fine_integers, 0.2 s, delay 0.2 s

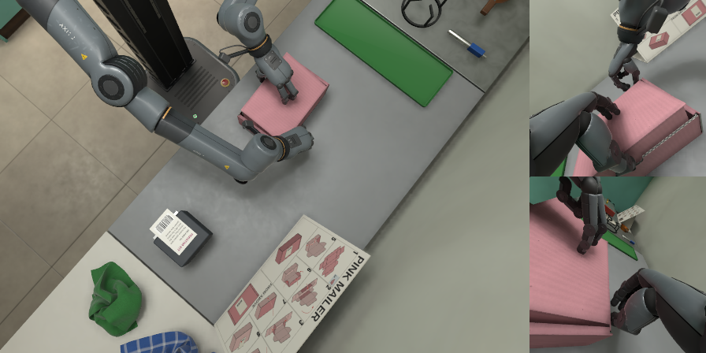R 681 -66 70, 5 7 -100, 38 92 8, 11, tips 17 33 124, 25 60 125, 6 61 124, -13 40 66. L 535 11 111, 5 0 -100, -100 -1 -5, 78, tips 17 -2 123, 28 -95 124, 6 -98 123, -13 -42 61. Base. Camera 754 -300 1011, -8 11 -99, 77 64 1
68149,-6613,6962,6063,30414,1181,1092,1671,3322,12369,2470,6032,12490,560,6098,12438,-1310,4019,6646,53530,1074,11071,-22039,21913,-599,7829,1658,-202,12323,2803,-9538,12427,560,-9825,12349,-1335,-4154,6081,0,0,0

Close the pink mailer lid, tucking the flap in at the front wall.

66755,-11046,11397,6925,29812,2822,1581,1664,2999,12370,2475,6334,12489,560,6298,12438,-1334,4038,6588,52747,999,9908,-22659,22629,850,8727,1657,451,12324,2804,-9943,12426,560,-9855,12441,-1335,-4060,6428,-2,0,-6
